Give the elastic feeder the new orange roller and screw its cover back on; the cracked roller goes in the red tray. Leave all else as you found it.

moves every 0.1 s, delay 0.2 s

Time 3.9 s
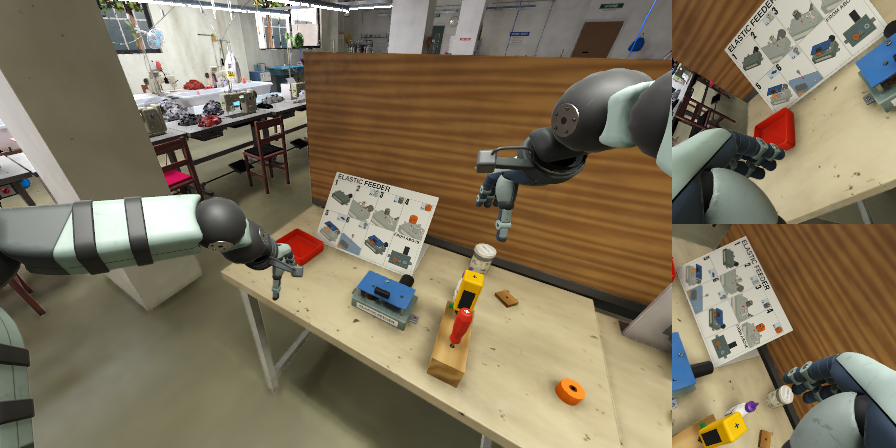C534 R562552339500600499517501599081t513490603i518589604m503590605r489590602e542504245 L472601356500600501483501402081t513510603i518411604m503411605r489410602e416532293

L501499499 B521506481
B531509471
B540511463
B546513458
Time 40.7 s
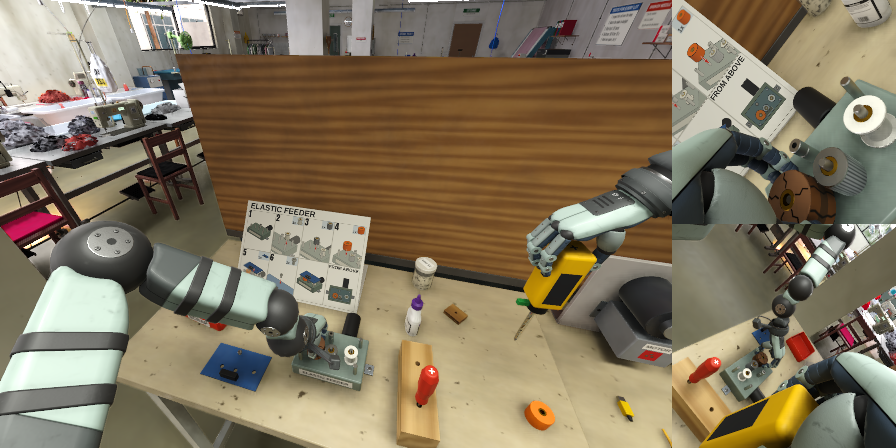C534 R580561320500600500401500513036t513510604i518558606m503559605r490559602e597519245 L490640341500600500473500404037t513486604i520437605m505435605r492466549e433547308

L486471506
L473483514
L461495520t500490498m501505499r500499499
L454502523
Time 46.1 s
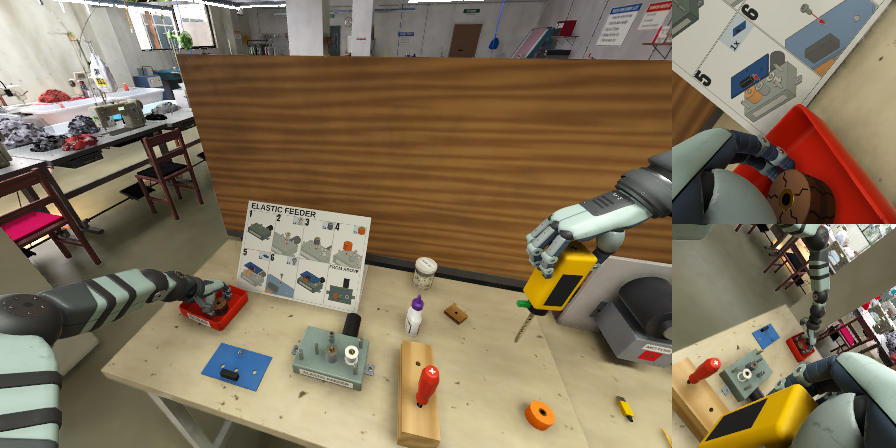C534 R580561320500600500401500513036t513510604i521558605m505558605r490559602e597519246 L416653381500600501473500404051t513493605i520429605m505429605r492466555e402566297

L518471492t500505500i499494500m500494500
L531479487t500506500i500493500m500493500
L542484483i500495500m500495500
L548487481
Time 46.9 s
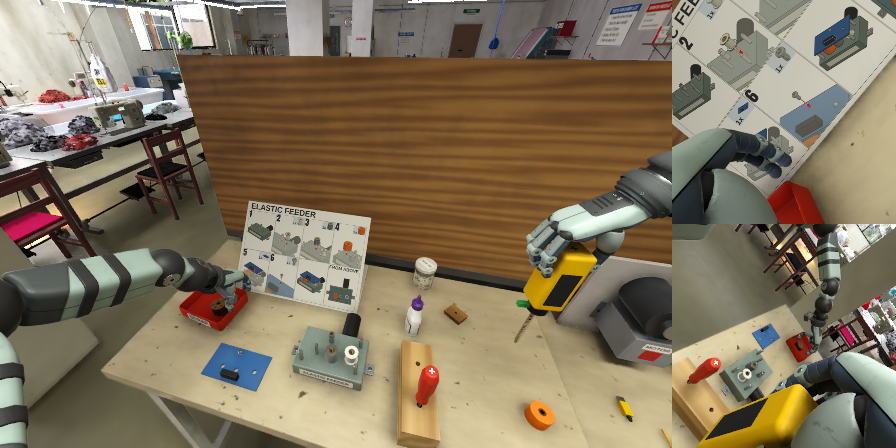C534 R580561320500600500401500513036t514510605i520558605m505558605r490559602e597519246 L438636372500600501473501404064t513499605i520422605m505422605r492466555e401553294

L550489480
L550489480
L549489480
L548489481499500500500
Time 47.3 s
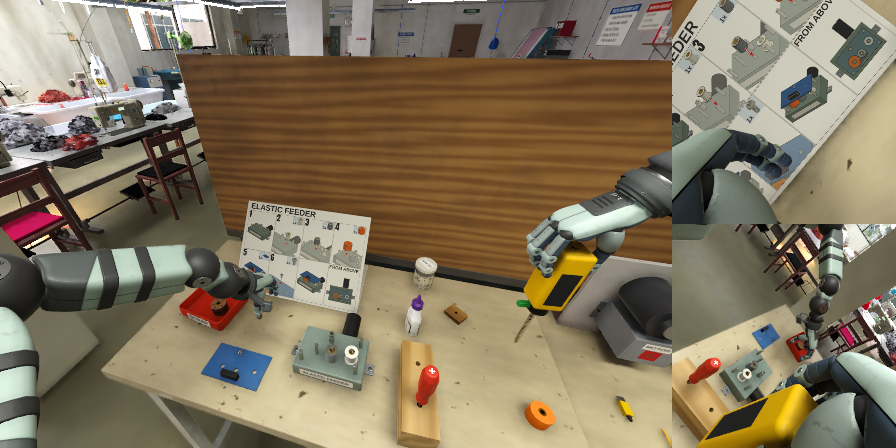C534 R580561320500600500401500513036t514510605i520558605m505558605r490559602e597519246 L459632364500600501473501404064t513499605i520422605m505422605r492466555e409548298

L544490482e532490511
L537492485e528494509
L527494488
L517496492
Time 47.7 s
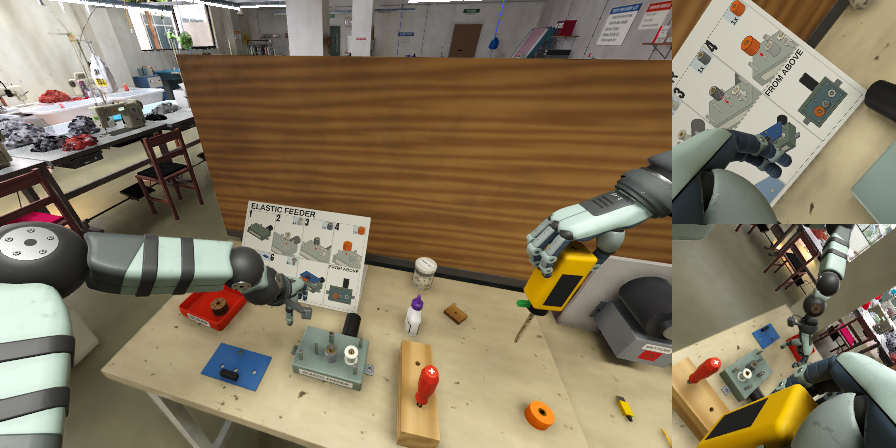C534 R580561320500600500401500513036t514510605i520558605m505558605r490559602e597519246 L479628356500600500473500404064t513499605i520422605m505422605r492466555e421542302

L508497495
hold
hold
hold
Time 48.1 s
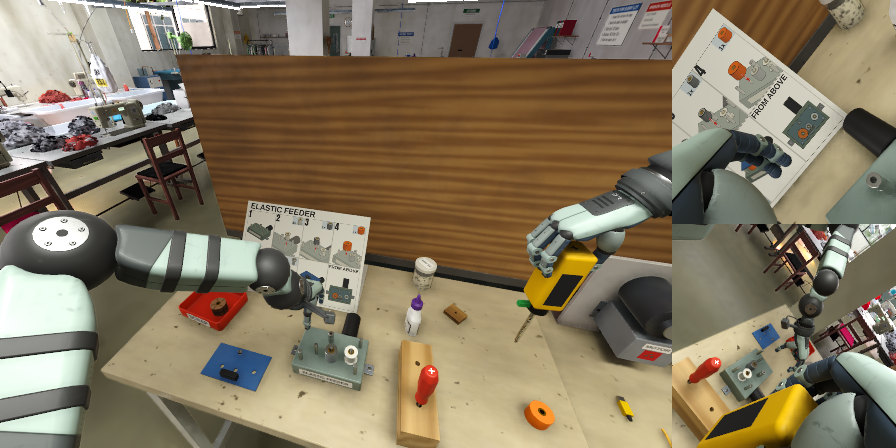C534 R580561320500600500401500513036t514510605i520558605m505558605r490559602e597519246 L487626353500600500473500404064t513499605i520422605m505422605r492466555e428540304

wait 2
L499500499
L498500499
hold
L499499499
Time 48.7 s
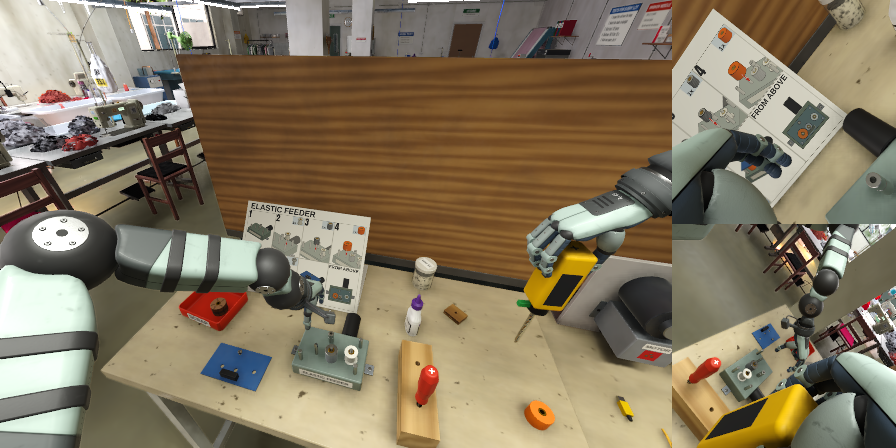C534 R580561320500600500401500513036t514510605i520558605m505558605r490559602e597519246 L487626353500600500473500404064t513499605i520422605m505422605r492466555e428540304

Rt505545483m499484493r501494499
hold
B499494500
B498482500
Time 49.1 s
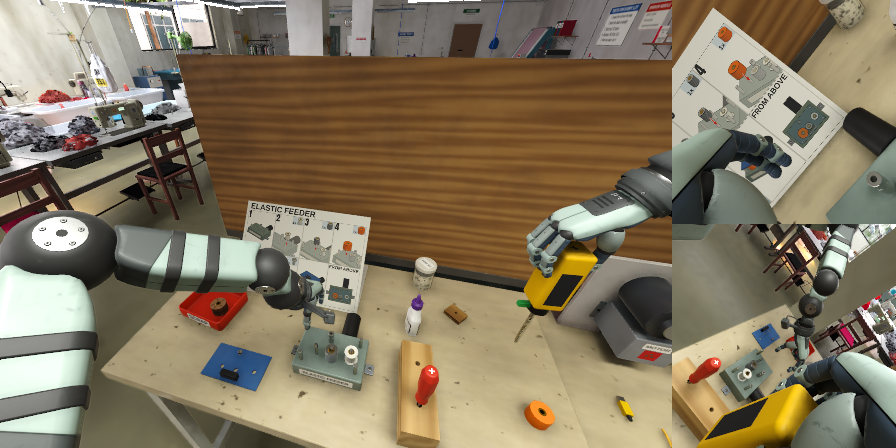C534 R580561320500600500401500513036t514510605i520558605m505558605r490559602e597519246 L487626353500600500473500404064t513499605i520422605m505422605r492466555e428540304

B496469501
B494459501
B493450500
Rt501545483 B493444500
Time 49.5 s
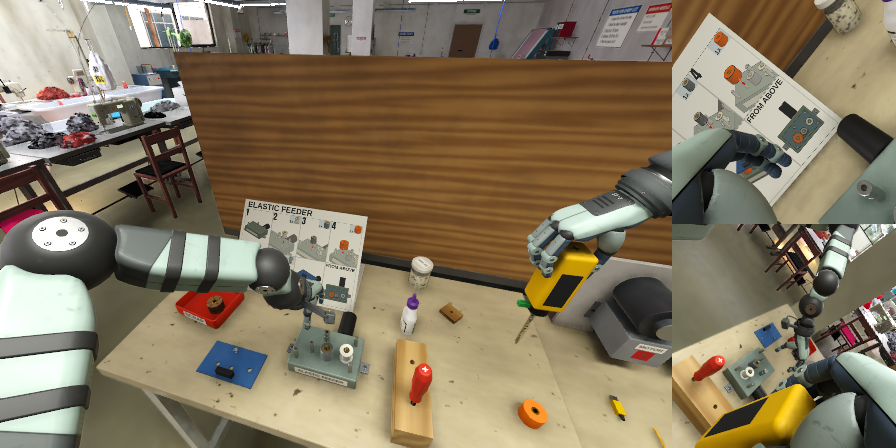C534 R580561319501600500401501513035t516510605i519558605m504558604r491557602e600518245 L488627353501600500473500404064t513499605i520422605m505422605r492466555e431540303

B492441500
B492442501
B493447501
B494452500
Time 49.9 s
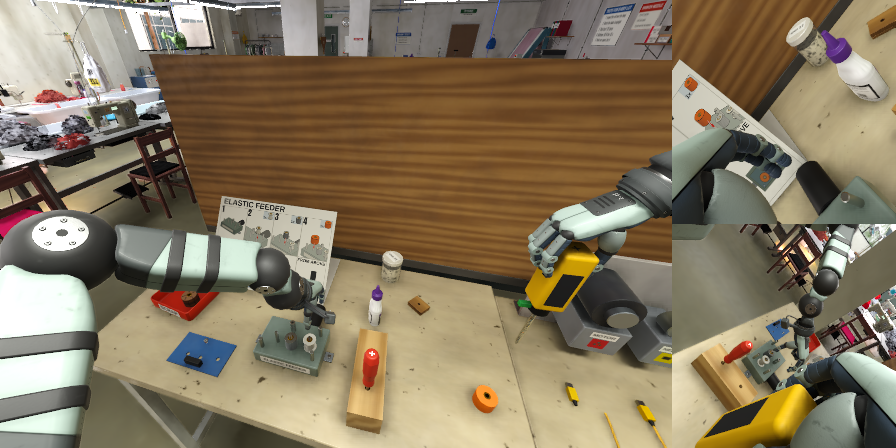C534 R580561320500600500401500513035t516510605i519558605m504558604r491557602e597519246 L487626353500600500473500404064t513499605i520422605m505422605r492466555e428540304

B495461500
B496471500
B497484500
hold
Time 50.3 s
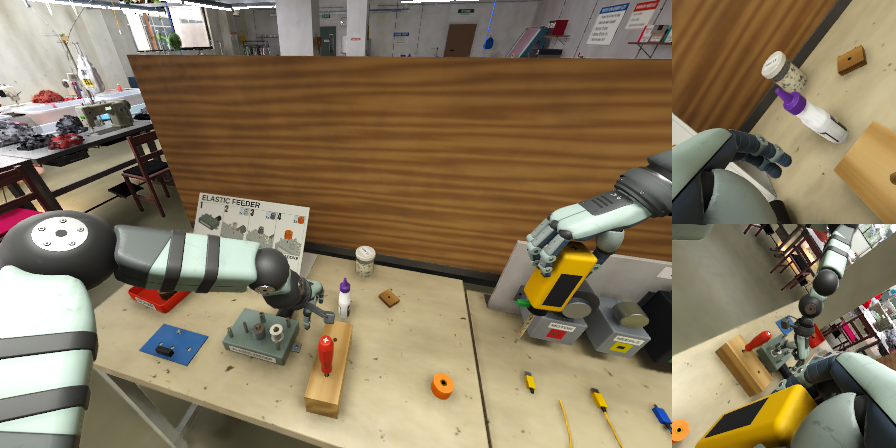C534 R579561320500600500401500513035t515510605i519558605m504558604r491558602e596519246 L487626353499600500473500404064t513499605i520422605m505422605r492466555e427541304

hold
hold
hold
Rt500546483m500485493r501495498
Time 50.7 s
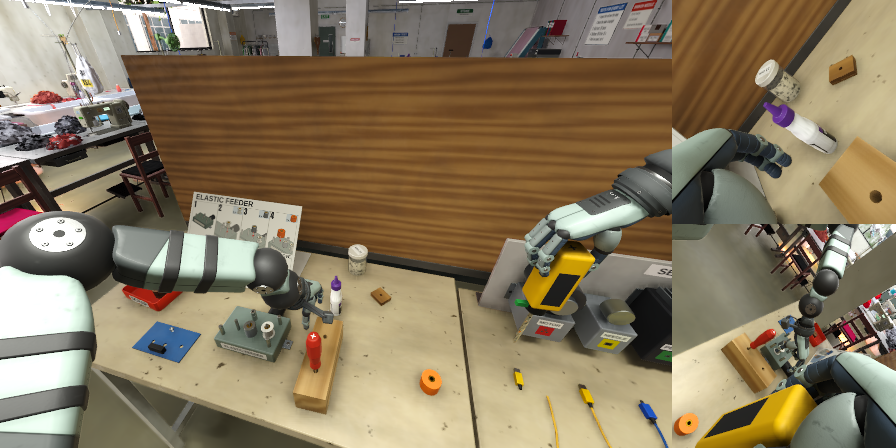C534 R579561320500600500401500513035t515510605i519558605m504558604r491558602e596518246 L486626353500600500473500404064t513499605i520422605m505422605r492466555e427541304

hold
hold
hold
Rt503546483r500495499
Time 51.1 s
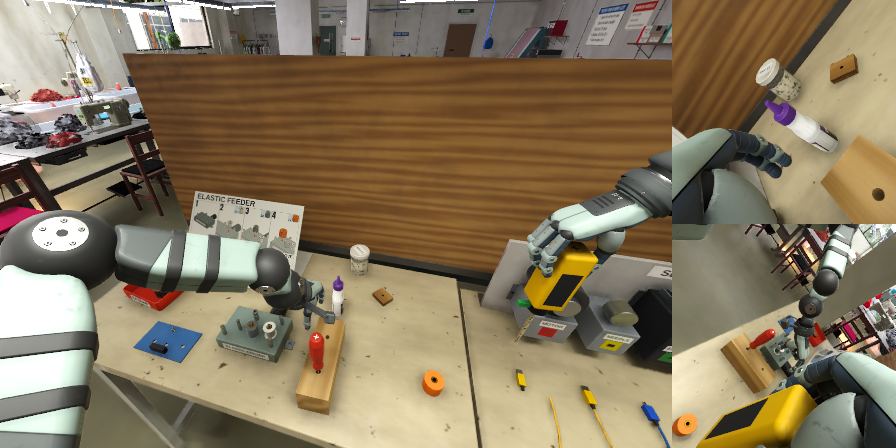C534 R580561320500600500401500513035t514510605i519557605m504558604r491558602e597519246 L487626353500600500473500404064t513499605i520422605m505422605r492466555e428540304

hold
L500499499
L507499500
L515498502
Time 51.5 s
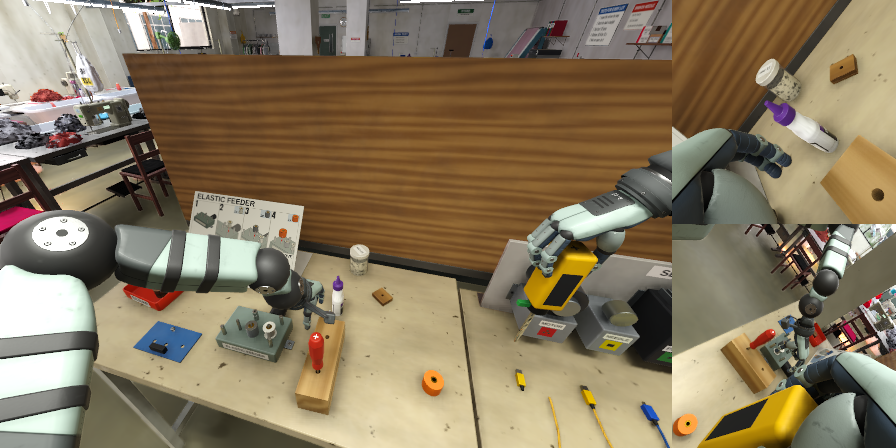C534 R580561320500600500401500513035t513510605i519557605m504558605r491558602e597519246 L487626353500600500473500404064t513499605i520422605m505422605r492466555e429540304

L527498502
L538499501
L547501497
L552503492
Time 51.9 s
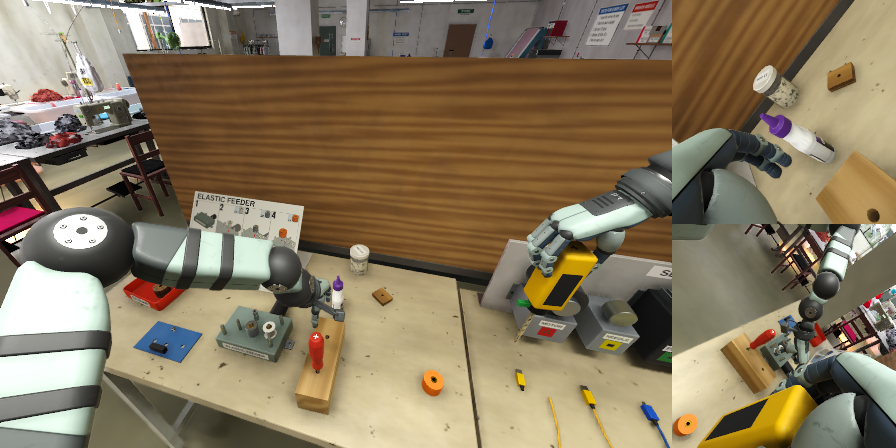C534 R580561320500600500401500513035t513510605i519557605m504558605r491558602e597519246 L494626354500600500473500404064t513499605i520422605m505422605r492466555e435540306

L553505485
L551507480e547511501
L547509476
L546511473
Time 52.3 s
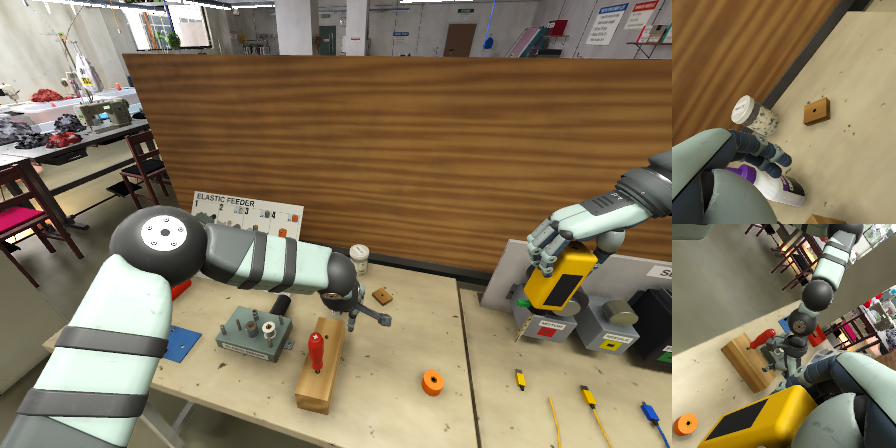C534 R580561320500600500401500513035t513510605i519557605m504558605r491558602e597519246 L515627351500600500473499404064t513499605i520422605m505422605r492466555e454541307

L544512471
L544512469
L543512469
L542513470e539523486
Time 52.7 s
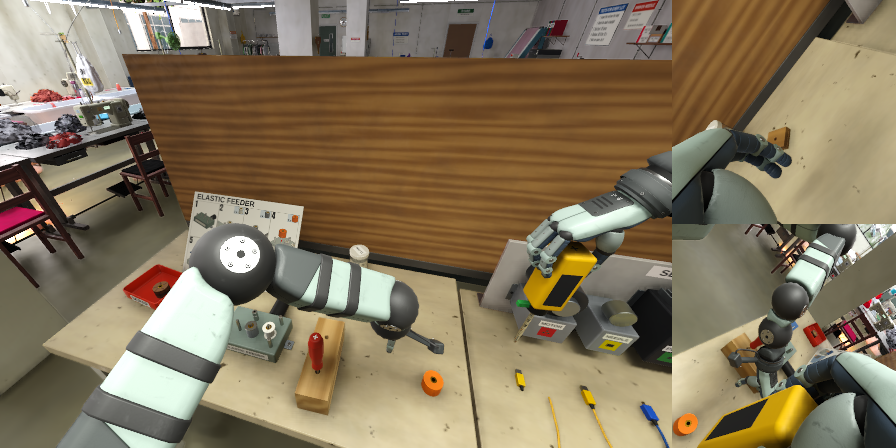C534 R579561320500600500401500513035t513510605i519557605m504558605r491558602e597519246 L535632341500600500473500404064t513499605i520422605m505422605r492466555e474546305

L535517474e531532491
L525521481e522536495
L513521490e513528497
Rt504546483 L504518496e506522500
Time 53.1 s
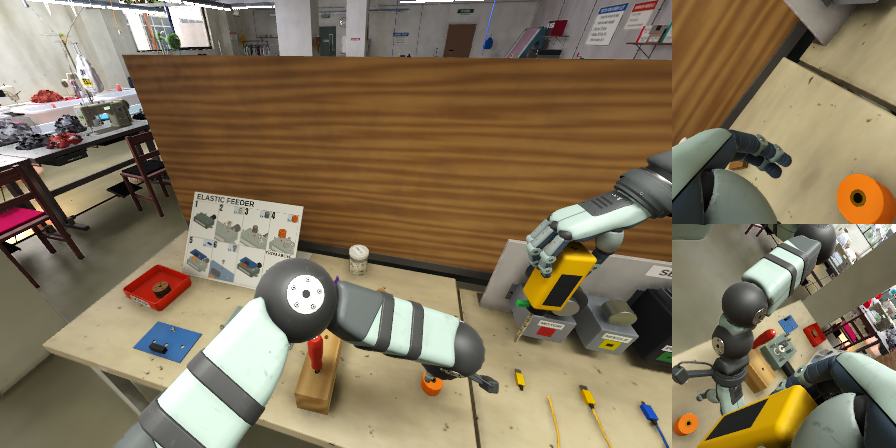C534 R579561320500600500401500513035t513510605i519557605m504558605r491558602e596519246 L552639329500600500473499404064t513499605i520422605m505422605r492466555e490556300

L499510499
hold
hold
hold
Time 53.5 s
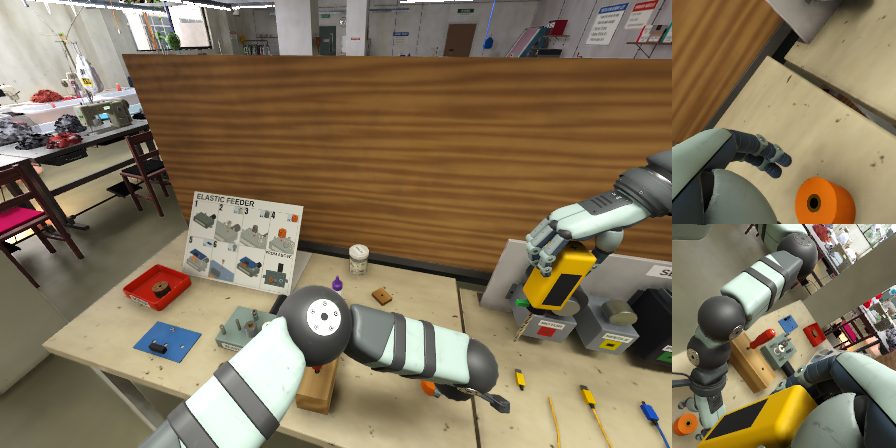C534 R579561320500600500401500513035t514510605i519557605m504558604r491558602e596519246 L556646326500600500473500404064t513499605i520422605m505422605r492466555e493564299

L499503500
L500508501e501512501
L500514500e500520502
L499517500
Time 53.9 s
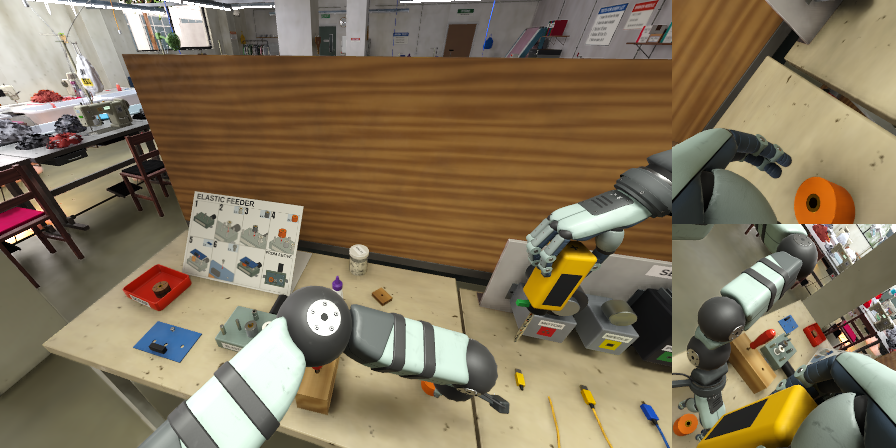C534 R579561320500600500401500513035t514510605i519557605m504558604r491558602e596519246 L557647326500600500473500404064t513499605i520422605m505422605r492466555e493565299

L498515499
L499510499e501512501
hold
L498501499
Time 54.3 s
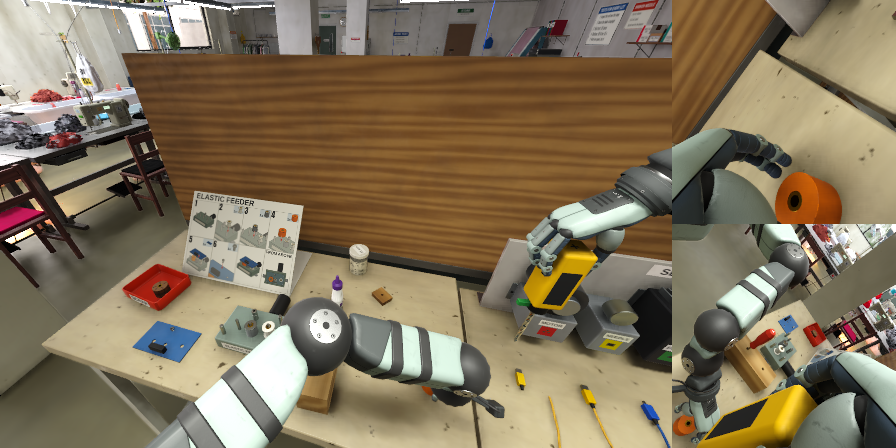C534 R579561320500600500401500513035t514510605i519557605m504558604r491558602e596519246 L557653327500600500473500404064t513499605i520422605m505422605r492466555e493571300

hold
Lt500499500i500502500m500502500
Lt500496500i500505500m500505500
hold
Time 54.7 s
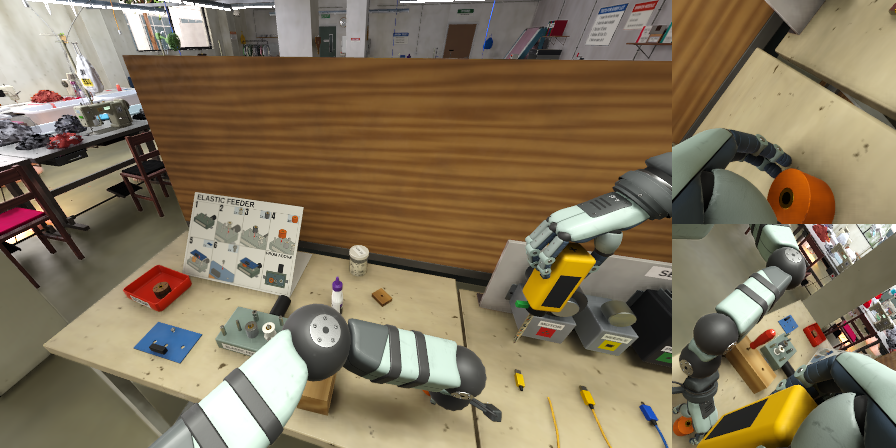C534 R579562320500600500401500513035t514510605i519557605m504558604r491558602e596519246 L557656327500600500473500404064t513499605i520422605m505422605r492466555e493574300

Lt500496500i500505500m500505500
Lt500496500i500505500m500505500
Lt500496500i500505500m500505500
Lt500496500i500505500m500505500
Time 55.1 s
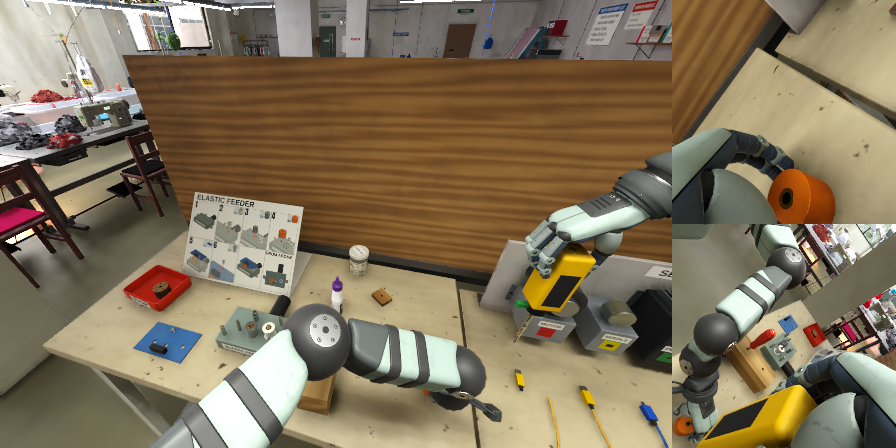C534 R579562320500600500401500513035t514510605i519557605m504558604r491558602e596519246 L557655327500600500473500404054t513495605i520428605m505428605r492466555e493574300

Lt500496500i500505500m500505500
Lt500496500i500505500m500505500
Lt500496500i500505500m500505500
Lt500496500i500505500m500505500
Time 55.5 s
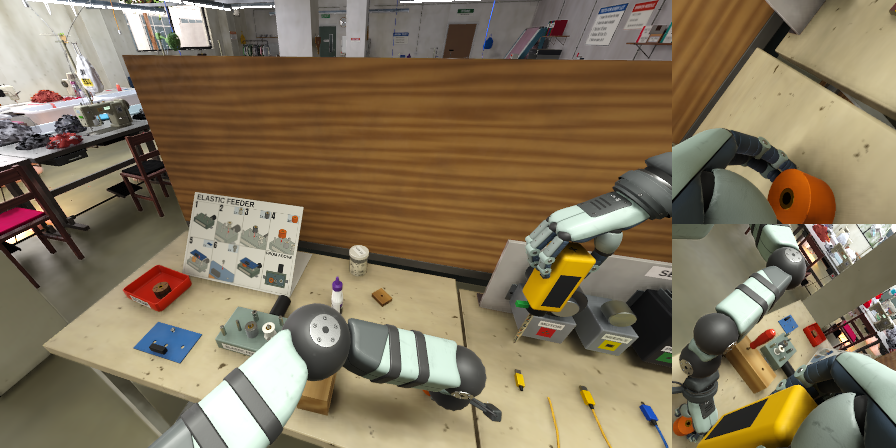C534 R579562320500600500401500513035t514510605i519557605m504558604r491558602e596519246 L557655327500600500473500404044t513490605i520434605m505434605r492466555e493574300

Lt500501500i500505500m501500500
Lt500499500i500501500m500501500
Lt500494499i500501499m500502499
Lt501488499i500503499m500505499r500500498
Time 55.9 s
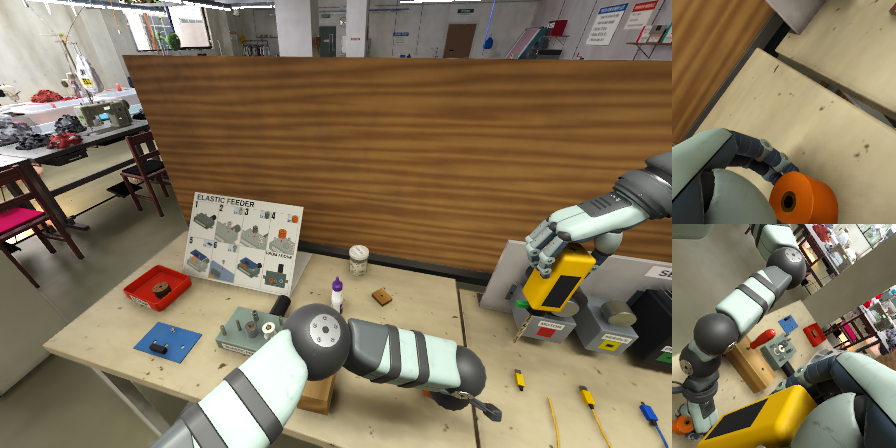C534 R579562320500600500401500513035t514510605i519557605m504558604r491558602e596519246 L557655327500600500473500404040t513490605i520439606m505437605r492466555e493574300

Lt501491499i500503499m500504499
Lt500491499i499505500m500505499r500500497
hold
Lt500491499r500500498
Lr500500498
Lt501490499m500505499r500500498
Li500505499r500500498
